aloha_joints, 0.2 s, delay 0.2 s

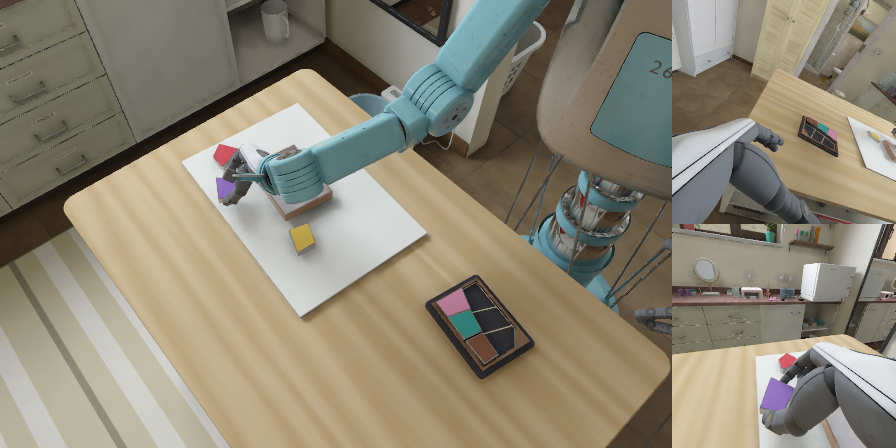R joints 28 17 21 69 -44 -91 133, 414 -627 880, 31 -52 -80, -86 -51 0, 26, tips 15 18 124, 15 75 125, 7 44 69. L joints -1 45 -31 132 47 -47 73, 308 69 939, -21 -85 -49, -93 2 36, 96, tips 15 12 123, 21 -106 124, 4 -106 125. Torso joints 372. Base. Camera 879 -169 1667, -50 -26 -82, -46 89 0
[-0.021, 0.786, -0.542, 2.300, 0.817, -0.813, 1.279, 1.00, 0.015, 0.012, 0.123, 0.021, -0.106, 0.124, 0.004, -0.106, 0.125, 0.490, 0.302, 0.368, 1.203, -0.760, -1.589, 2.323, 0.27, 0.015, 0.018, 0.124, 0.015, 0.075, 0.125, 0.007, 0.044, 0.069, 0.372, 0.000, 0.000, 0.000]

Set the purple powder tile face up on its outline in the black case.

[-0.021, 0.786, -0.543, 2.297, 0.817, -0.810, 1.277, 1.00, 0.015, 0.012, 0.123, 0.021, -0.106, 0.124, 0.004, -0.106, 0.125, 0.255, 0.258, 0.313, 1.585, -0.653, -1.558, 2.114, 0.12, 0.016, 0.024, 0.123, 0.016, 0.070, 0.124, 0.007, 0.044, 0.065, 0.373, 0.000, 0.000, 0.000]
